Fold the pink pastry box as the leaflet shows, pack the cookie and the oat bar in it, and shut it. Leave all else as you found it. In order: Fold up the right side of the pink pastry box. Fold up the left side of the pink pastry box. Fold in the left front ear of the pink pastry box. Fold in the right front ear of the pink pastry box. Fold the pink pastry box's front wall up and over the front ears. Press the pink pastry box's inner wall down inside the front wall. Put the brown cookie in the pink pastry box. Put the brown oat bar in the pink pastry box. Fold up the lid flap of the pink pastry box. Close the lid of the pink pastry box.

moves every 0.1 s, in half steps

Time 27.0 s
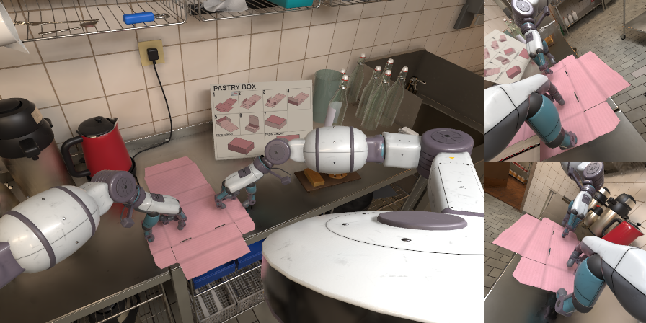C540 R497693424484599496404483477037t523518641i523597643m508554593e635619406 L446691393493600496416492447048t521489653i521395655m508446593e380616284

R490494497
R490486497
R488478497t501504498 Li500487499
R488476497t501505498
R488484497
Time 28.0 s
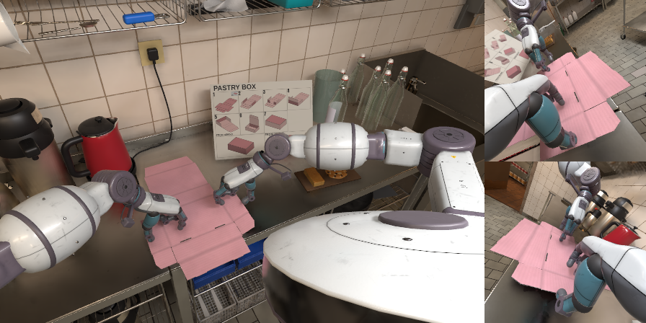C540 R496688424483598496404483477037t523518641i523597643m508554593e635617406 L446691393493600496416492447048t521489653i521395655m508446593e380616284

R477480490e490482505 Li500486498
R467470487498506502500
R459472484498512502500
R453482486500522502500
R449492487500532502500 Li500490500
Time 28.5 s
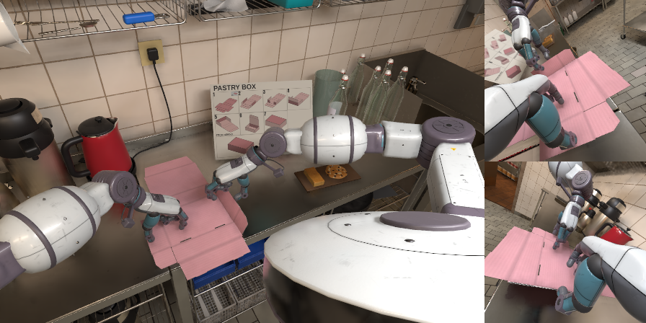C540 R489680421483599497402483487032t524523638i523597643m508554593e632611407 L446691393493600496416492447050t521489653i521391654m508446593e381616284

R451504492500540502500e469448509 L500522502
R454510494500540502500t499500501e467456509 L500522502i500492500
R460516494502536504500t499499502e473488508 Li500493500
R464522495502534504500t499497503e477518508 Li501494500
R472524500502532504500t499496502 Li501495500
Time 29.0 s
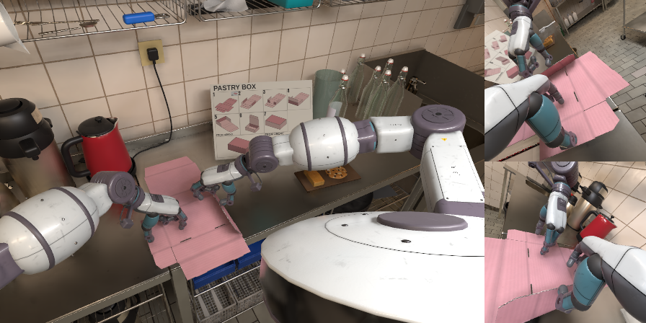C540 R480681418483599502403483515030t524525638i523597643m508554593e624604409 L445691393494600497416493447050t521489653i521391654m508446593e380616283

R478522500502528502500t498495502 Li500496500
R486514503502520502500t498496502 Li500496500
Rt498497502
R498504504 L500520500i500496500
Rt500498500
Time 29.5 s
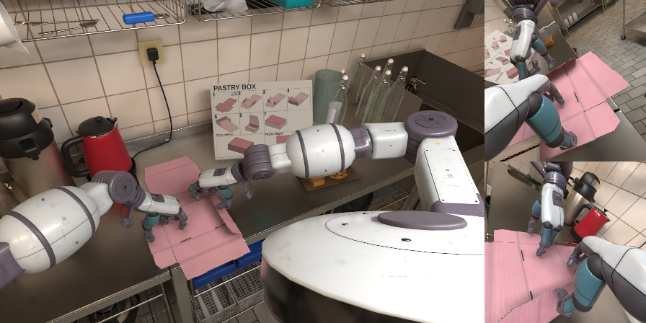C540 R477683418483598505406482529036t521519642i523597643m508554593e622609410 L446691393494600497416493447050t521489653i521392654m508446593e380616284

Rt501499500 Li500497500
Rt502500500
Rt502500500 Li500498500
R498502502 Li500498501
Rt502501499
R496502500 Li500498501
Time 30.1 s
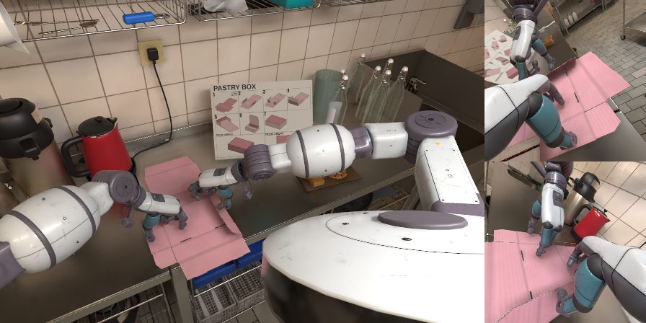C540 R477683418483598505406482529037t522518641i523597643m508554593e622609410 L446691394494600497416493447049t521489653i521393655m508446593e381616284

Rt502501499 Li500498500
R498504502
Rt502501500 Li500499500
R500498504500498500500t501498503i499502503 Lt500499499i500498500
R498478504499490494500t500495508i498504508 Lt501495493i500503499
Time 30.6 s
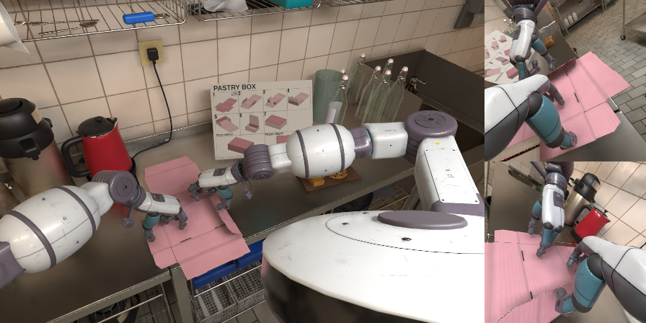C540 R477683418483598505406482528036t524519641i523598644m508554593e622609410 L446691394494600497416493447049t521489653i521393655m508446593e381616284

R498456504499480488500t500494511i499504510 Lt501494492i501506493
R495438506500470482500t499498509 Li501508490
R499436508498466480500i500504504 L496510498496498504500t500499496
R511444515498462478500t501501501 L496474498500496498500t500498497i500503500m500500499
R528468527498462478500t502497501 L494434499505492492500t501492496i501506501m500500498
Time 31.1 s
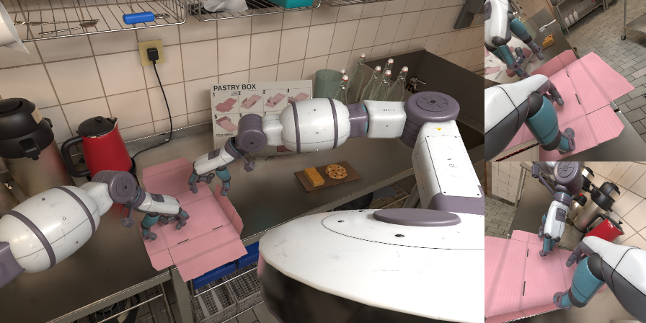C540 R478669421497600502400497501045t523514653i521606655m508554593e618596411 L445690393494600496417493445037t522481643i522401647m508446593e380616284

R545500540498462480500t501496500e492508503 L486404505511486487500t501488495i501511499m500501496e488476459
R554534547498466482500t498497500e494524503 L467404513514482483500t500501498i500500497m500500501e486480453
R541576538497474484500e487538507 L435434532512482481500t499503501i499497500m500500501e489498461
R520602520497482488500e479548508 L416482547510486481500t500498500i500503499m500500499e495522484
R503596506t499500500e479542508 L426546542507488485500t500501501i500499500m500500501e499540490
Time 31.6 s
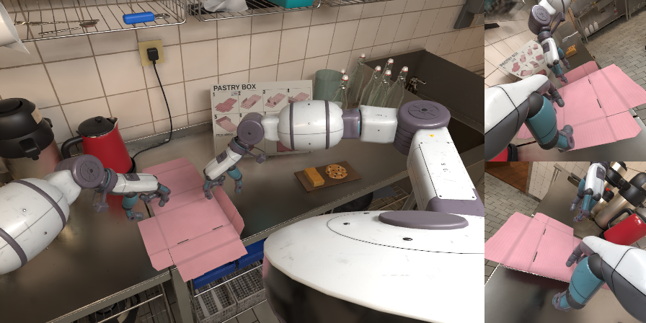C540 R488680428508600501403508479049t522511653i521606655m508554593e615603412 L436673399507600505424509436031t522477641i523406645m508446592e378614275

R500568504e490528505 L452588526507492491500t500504500i500497497e502550496
R502540500 L481598508504496496500e502548496
R504524498 L496580502e504538502
R502514498 L502556498
L500536500
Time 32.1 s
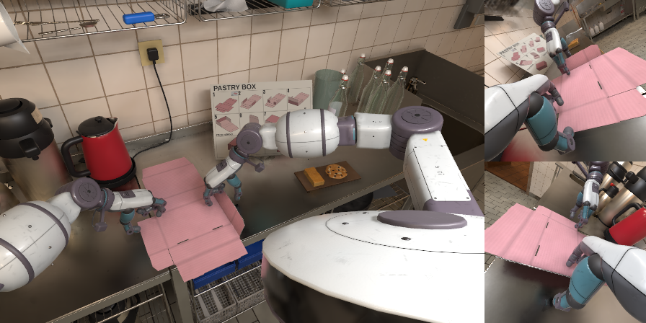C540 R488690429508600501403508478049t521511653i521606655m508554593e614607412 L430693402511599509427514433036t523481641i523403642m508446593e379624275

Ri501499500
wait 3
Ri501501500
hold
hold
L498504502
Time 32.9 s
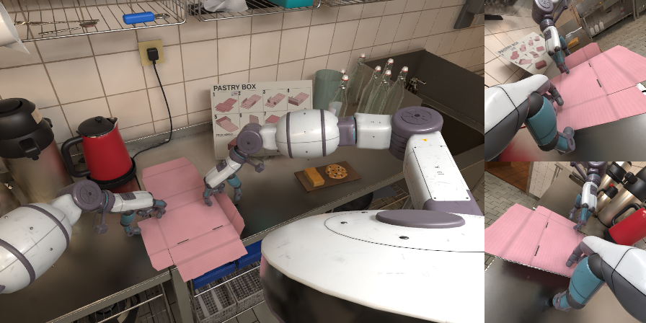C540 R487690429508600501403508478049t521511653i521605654m508554593e614607412 L430694402511599509427514433036t523481641i523403642m508446593e379624275

hold
L500502502
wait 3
R502514498i501501501
R504516498
R504520498
hold
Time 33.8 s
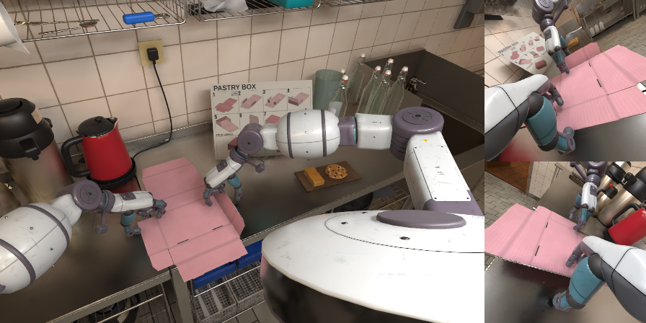C540 R488690429507600501403507478049t521511653i521605655m508554593e615608412 L430694402511599509427514433036t523481641i523403642m508446593e379625275

hold
L498504504
R502522500 L498508504
L500512502
L500502502
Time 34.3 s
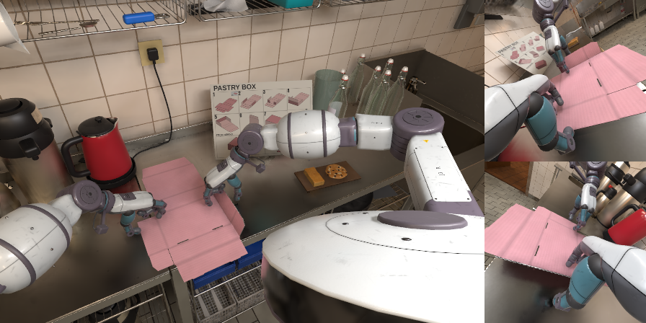C540 R488690429506600501403506478048t521511653i521605655m508554593e615608412 L430694403511599509427514433036t522480641i523403642m508446593e379625275

hold
Ri502502500
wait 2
Ri501502500 Lt501500500
hold
L502504504
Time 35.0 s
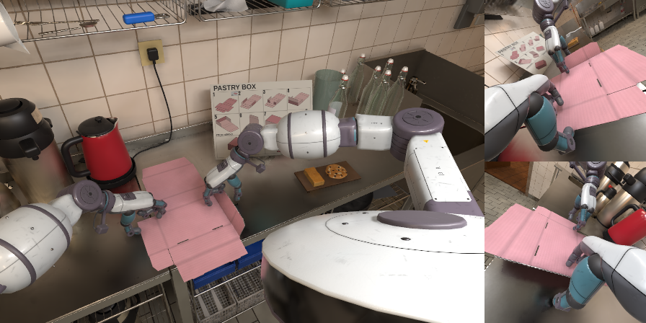C540 R487690429506600501403506478049t521511653i522605654m508554593e615608412 L430694403511599509427514433036t523481641i523403642m508446593e379625275

L506504505
Ri501502501 L509504507
L513506509
R504522498i501503501 L515506509
L498504502500500500500t501497499
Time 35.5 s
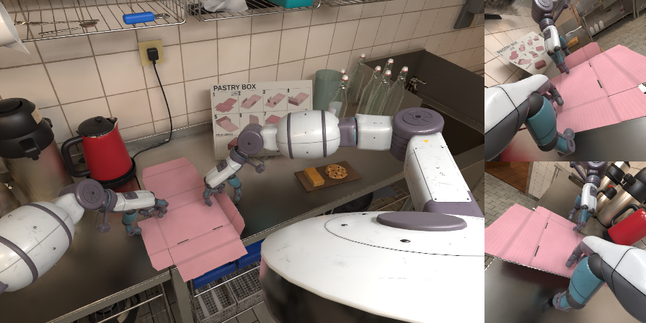C540 R487690429506600501403506478048t521511653i521604655m508554593e615608412 L431694403510599508427513433039t522484642i523403642m508446593e379625277

L496506502
Ri501504500 Lt502496498
hold
hold
Lt500497499
hold
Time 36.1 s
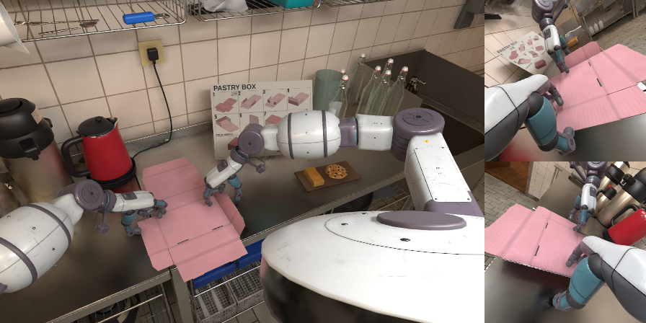C540 R488690429506600501403506478049t521511653i521605654m508554593e615608412 L430694403510599508427513433036t523481641i523403642m508446593e379625276

L506504505503498494500
L506502505507496493500t500497499
L508498505507496493500
L507492507
Ri502504501 L509482509t501496499
